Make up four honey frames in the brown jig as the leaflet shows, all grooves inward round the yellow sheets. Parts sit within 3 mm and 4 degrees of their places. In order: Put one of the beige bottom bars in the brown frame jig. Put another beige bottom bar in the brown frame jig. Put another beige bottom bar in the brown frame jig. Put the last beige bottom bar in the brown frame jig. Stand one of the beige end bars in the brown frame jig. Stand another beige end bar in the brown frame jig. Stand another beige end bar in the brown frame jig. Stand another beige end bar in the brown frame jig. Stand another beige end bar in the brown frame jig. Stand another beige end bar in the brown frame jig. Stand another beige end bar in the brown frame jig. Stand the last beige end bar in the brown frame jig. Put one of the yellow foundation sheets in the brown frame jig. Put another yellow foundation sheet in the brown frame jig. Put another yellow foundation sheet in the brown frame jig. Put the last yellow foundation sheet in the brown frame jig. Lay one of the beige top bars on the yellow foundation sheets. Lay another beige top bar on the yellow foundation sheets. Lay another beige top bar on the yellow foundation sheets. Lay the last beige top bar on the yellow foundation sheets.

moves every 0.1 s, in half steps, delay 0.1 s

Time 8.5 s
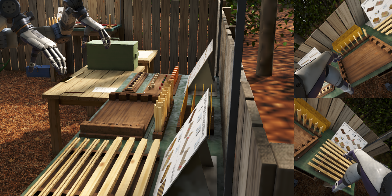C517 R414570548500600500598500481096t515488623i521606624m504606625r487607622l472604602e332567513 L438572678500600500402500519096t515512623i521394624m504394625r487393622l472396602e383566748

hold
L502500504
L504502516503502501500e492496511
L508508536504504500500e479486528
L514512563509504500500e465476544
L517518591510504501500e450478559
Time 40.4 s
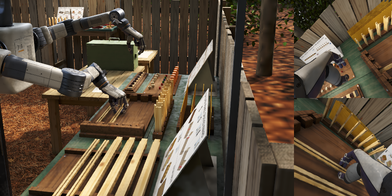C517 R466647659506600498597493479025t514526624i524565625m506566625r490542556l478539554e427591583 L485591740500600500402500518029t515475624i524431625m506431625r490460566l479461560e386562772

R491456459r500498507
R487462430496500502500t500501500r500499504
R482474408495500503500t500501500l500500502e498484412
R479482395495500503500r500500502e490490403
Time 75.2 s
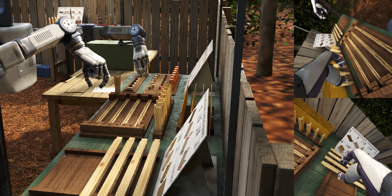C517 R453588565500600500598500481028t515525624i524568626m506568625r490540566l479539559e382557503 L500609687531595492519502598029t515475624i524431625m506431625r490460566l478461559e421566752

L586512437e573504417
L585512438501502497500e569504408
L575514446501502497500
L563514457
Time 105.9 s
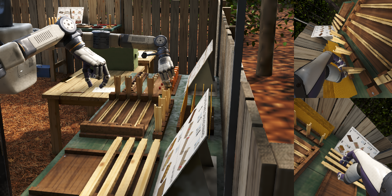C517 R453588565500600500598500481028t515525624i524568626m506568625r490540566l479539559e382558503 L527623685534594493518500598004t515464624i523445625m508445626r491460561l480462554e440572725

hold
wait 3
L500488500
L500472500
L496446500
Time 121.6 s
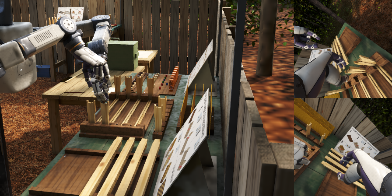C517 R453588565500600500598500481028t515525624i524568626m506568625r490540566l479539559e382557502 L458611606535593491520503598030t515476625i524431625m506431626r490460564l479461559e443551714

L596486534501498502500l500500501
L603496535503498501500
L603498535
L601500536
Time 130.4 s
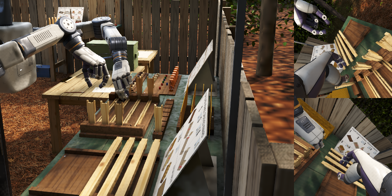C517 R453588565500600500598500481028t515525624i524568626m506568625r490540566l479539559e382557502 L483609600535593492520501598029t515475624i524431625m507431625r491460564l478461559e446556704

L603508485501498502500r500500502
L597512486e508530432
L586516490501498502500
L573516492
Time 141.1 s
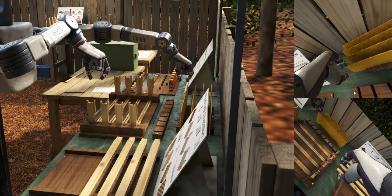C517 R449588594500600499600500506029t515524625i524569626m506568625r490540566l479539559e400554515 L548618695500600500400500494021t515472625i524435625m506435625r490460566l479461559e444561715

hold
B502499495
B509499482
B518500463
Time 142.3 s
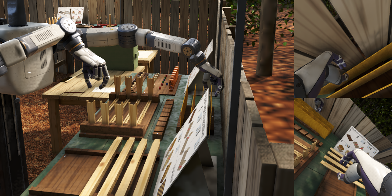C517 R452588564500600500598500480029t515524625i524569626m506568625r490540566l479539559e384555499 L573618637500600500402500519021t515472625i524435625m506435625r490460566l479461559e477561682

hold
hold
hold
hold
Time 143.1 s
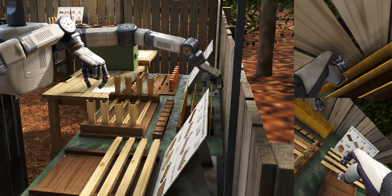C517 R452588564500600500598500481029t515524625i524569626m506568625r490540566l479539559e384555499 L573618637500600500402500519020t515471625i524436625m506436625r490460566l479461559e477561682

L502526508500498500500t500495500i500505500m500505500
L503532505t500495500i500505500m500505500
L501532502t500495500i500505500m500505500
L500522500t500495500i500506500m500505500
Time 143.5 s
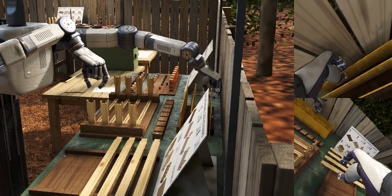C517 R452588564500600500598500481029t515524625i524569626m506568625r490540566l479539559e384555499 L573624639500600500402500519006t515464625i524443626m506443626r490460566l479461559e477564682

L499512498t500495500i500506500m500506500
Lt500495500i500505500m500505500
Lt500498499i500502499m500501499
Lt501490496i499504497m499503497r500499499l500500499
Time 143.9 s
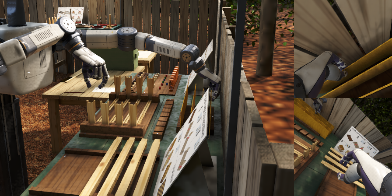C517 R452588564500600500598500481029t515524625i524569626m506568625r490540566l479539559e384555499 L573625639500600500402500519000t515462625i524447626m507447626r490460566l479461559e477565682

Lt502482492i498507496m499507495r500500497l500500497
Lt503478491i497510496m499509495l501500497
Lr500500497
Lt502481492i497511496r500500497l501499498
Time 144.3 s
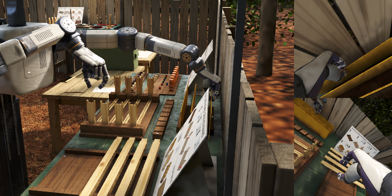C517 R452588564500600500598500481029t515524625i524569626m506568625r490540566l479539559e384555499 L573626638500600500402500519000t515459624i524447625m506447625r490460563l479461556e477565682

Ll500500498
Lr500500497l500500498
Ll501502499
hold
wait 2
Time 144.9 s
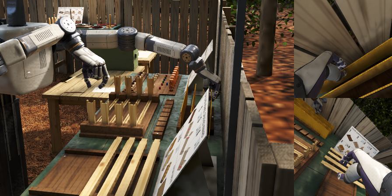C517 R452588564500600500598500481029t515524625i524569626m506568625r490540566l479539559e384555499 L573625638500600500402500518000t515460624i524447625m506447625r490460560l479462554e477565682

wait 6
L500488500
L500472500
L498448501
L496428502
L496406500
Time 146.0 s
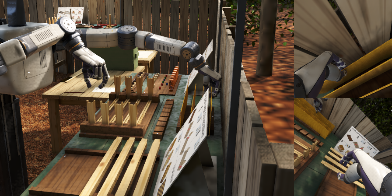C517 R452588564500600500598500481029t515524625i524569626m506568625r490540566l479539559e384555499 L573619639500600500402500518000t515460624i524447625m506447625r490460560l479462554e477560684

L493394499e494444506
L491388500e492440502
L486388503
L461404508
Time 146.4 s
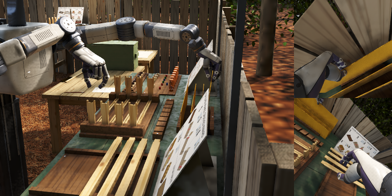C517 R452588564500600500598500481029t515524625i524569626m506568625r490540566l479539559e384555499 L572597639500600500402500519000t515460624i524448625m506447625r490460560l479462554e475549685

L434426513
L409456522500498500500
L394478523499498498500e462462607
L387496523e458474603
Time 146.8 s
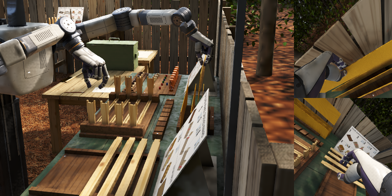C517 R452588564500600500598500481029t515524625i524569626m506568625r490540566l479539559e384555499 L557584642501600500402501518000t515460624i524448625m506447625r490460560l479462554e469540704

L386502521500500500500e458486591
L386504521e460496581
L386502521500498500500e459498575
L386504521
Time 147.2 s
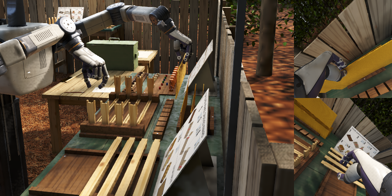C517 R452588564500600500598500481029t515524625i524569626m506568625r490540566l479539559e384555499 L534583646503600500402503517000t515460624i524448625m506447625r490460560l479462554e460538721

L384504522
L387506523498498501500
L389508522e462514552
L401510519e467512540
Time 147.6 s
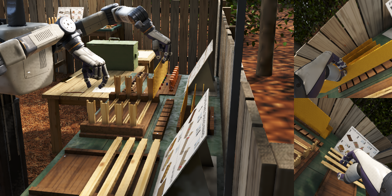C517 R452588564500600500598500481029t515524625i524569626m506568625r490540566l479539559e384555499 L509584651504600499401504515000t515460624i524448625m506447625r490460560l479462554e452541734

L417510515501500502500e474510532
L439512510
L463508507
L483506502
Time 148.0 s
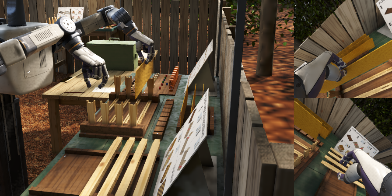C517 R452588564500600500598500481029t515524625i524569626m506568625r490540566l479539559e384554499 L496586653504600499401504515000t515460624i524448625m506447625r490460560l479462554e448543739

L494502501500500500500
hold
hold
L499506498499500498500
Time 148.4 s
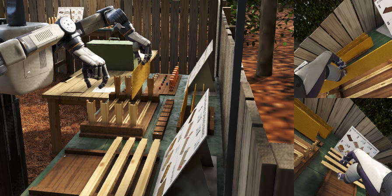C517 R452588564500600500598500481029t515524625i524569626m506568625r490540566l479539559e384554499 L495587653504600499401504515000t515460624i524448625m506447625r490460560l479462554e448543739

L499512498497500495500
L500520500
L500522500
L500524500499500498500
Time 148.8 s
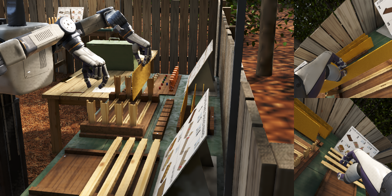C517 R452588564500600500598500481029t515524625i524569626m506568625r490540566l479539559e384554499 L495590653506600498401506515000t515460624i524448625m506447625r490460560l479462554e448545740

L500522500
L498520501
L500518500
hold
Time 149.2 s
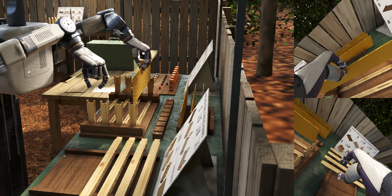C517 R452588564500600500598500481029t515524625i524569626m506568625r490540566l479539559e384554499 L495594653507600498401507515000t515460624i524448625m506447625r490460560l479462554e448547740

L500504500
hold
hold
L500510500e501510497
L500522500
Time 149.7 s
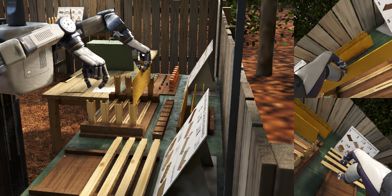C517 R452588564500600500598500481029t515524625i524569626m506568625r490540566l479539559e384555499 L495595653507600497401507515000t515460624i524448625m506447625r490460560l479462554e448548740

L500540500
L500552500
L498564501
L501568502
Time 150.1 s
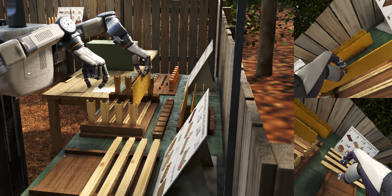C517 R452588564500600500598500480029t515524625i524569626m506568625r490540566l479539559e384555499 L495605653507600498401507515000t515460624i524448625m506447625r490460560l479462554e449551740

L500568500
L500562500
L498548501e506506494
L498536501
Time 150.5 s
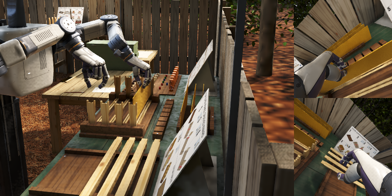C517 R452588564500600500598500481029t515524625i524569626m506568625r490540566l479539559e384555499 L495618653507600498401507515000t515460624i524448625m506447625r490460560l479462554e451555739

L500524500
L500520500
hold
L500502500
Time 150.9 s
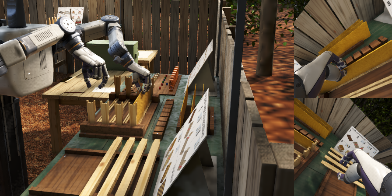C517 R452588564500600500598500481029t515524625i524569626m506568625r490540566l479539559e384555499 L495622653507600498401507515000t515460624i524448625m506447625r490460560l479462554e452555738

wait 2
L500500500t501490497i499505498m500505498l500500501
L500502500t499500500i500501500m500501500l500500501
Lt500502500i500498500m500498500l501500500
L500498500t500504500i500496500m500496500l500500499
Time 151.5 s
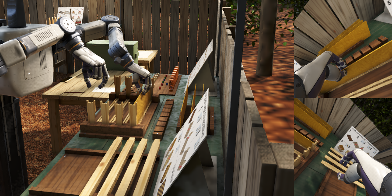C517 R452588564500600500598500481029t515524625i524569626m506568625r490540566l479539559e384555499 L495623653507600497401507515000t515461624i524447626m507446625r490460560l479462555e452556738

L500488500t500510499i501487500m500489499r500500502l500500501
L502474499t500511500i500488500m500490500
L511458499t500507500i499492500l500499504
L527448495r500500502
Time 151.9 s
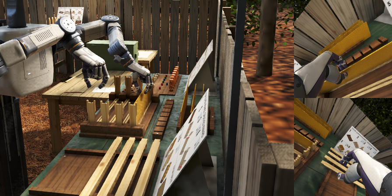C517 R452588564500600500598500481029t515524625i524569626m506568625r490540566l479539559e384555499 L495619653507600497401507515020t514471624i525436626m506436625r490460561l479462555e451555739

L560456488501500502500r500500502l500499503
L591474483r500500502e528476464
L607488479502502504500r500500502e536476453
L611494478502502504500r500500502l501500501e538478448
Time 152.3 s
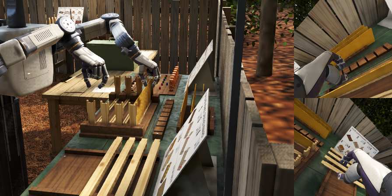C517 R452588564500600499598500480029t515524625i524569626m506568625r490540566l479539559e384555499 L511611650505600498401506516022t515472624i523435626m506435625r490460564l478461559e456550733

L611496478e540484440
L609498479501502502500r500499502
L609504479501502502500
L611510478501502502500
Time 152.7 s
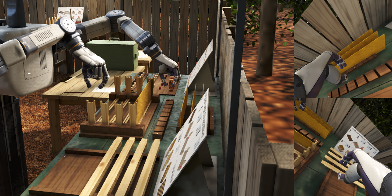C517 R452588564500600499598500480029t515524625i524569626m506568625r490540566l479539559e384555499 L531611647503600499402503517022t515472624i523435626m506435625r490460566l479461560e464548720

L611518478501500502500e539510422
L606522481501500502500e538516418
L593524483e533524423
L576524486500502500500e527532433
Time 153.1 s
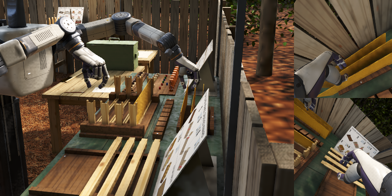C517 R452588564500600499598500480029t515524625i524569626m506568625r490540566l479539559e384555499 L553614643500600500402500518022t515472624i523435626m506435625r490459566l479461560e472551704

L556518490e518526449
L536514494e512518464
L517508498
hold
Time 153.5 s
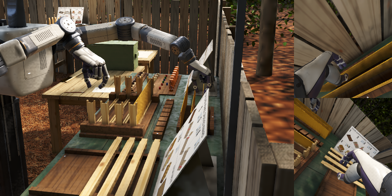C517 R452588564500600500598500481029t515524625i524569626m506568625r490540566l479539559e384555499 L563618641500600499402500519022t515472624i523435626m506435625r490459566l479461560e474555696

hold
hold
L500500500
L500504500501500502500t500496500i500505500m500504500
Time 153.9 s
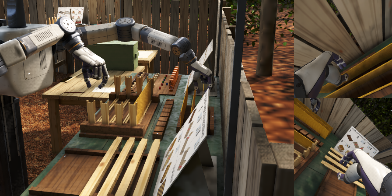C517 R452588564500600500598500481029t515524625i524569626m506568625r490540566l479539559e384555499 L563618641501600499402501518022t515472624i523435626m506435625r490459566l479461560e474555696

L501510497
L501522497t500496500i500506500m500504500
L502532499t500496500i500506500m500504500
L501534502t500496500i500506500m500504500
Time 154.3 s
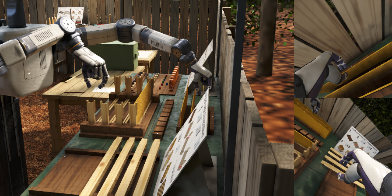C517 R452588564500600500598500481029t515524625i524569626m506568625r490540566l479539559e384555499 L563622640500600500402500518012t515467624i524441626m506440625r490459566l479461560e475557695

L500526500t500496500i500506499m500505500
L500516500t500496500i500506499m500505500
Lt500496500i500505500m500505500
Lt500496500m500505500
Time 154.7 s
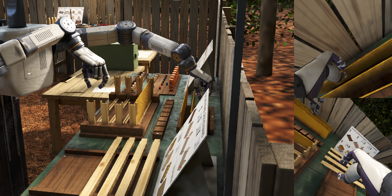C517 R452588564500600500598500481029t515524625i524569626m506568625r490540566l479539559e384555499 L563625640500600500402500518001t515463624i524447626m506446625r490459566l479461560e475559695

Lt501497499i499501499m500501499
Lt501489496i498505497m499503498r500500498l500499498
Lt502481492i498508495m499506495r500500497l500500497
Lt502481492i498510496m499508496
